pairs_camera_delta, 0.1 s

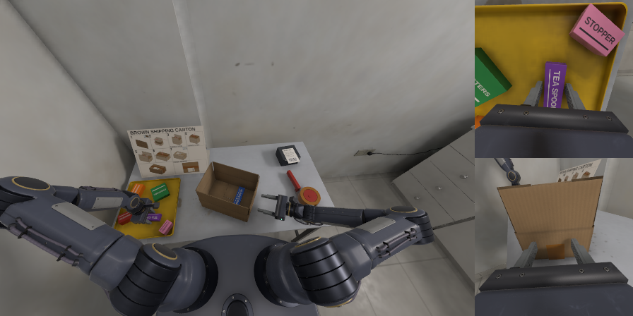R 125 229 806, -92 -12 36, 33 -75 58, 69. L -455 311 831, 0 62 79, -1 79 -62, 46. Base. Camera 867, 0 -61 -79

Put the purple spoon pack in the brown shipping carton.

R: position x=+0 y=+0 z=+0 | L: position x=-1 y=+1 z=+0 rotation rx=+0.2 ry=+0.0 rz=+0.0 grip=-3 | base forward=+0 left=+0 turn_left=+0.0
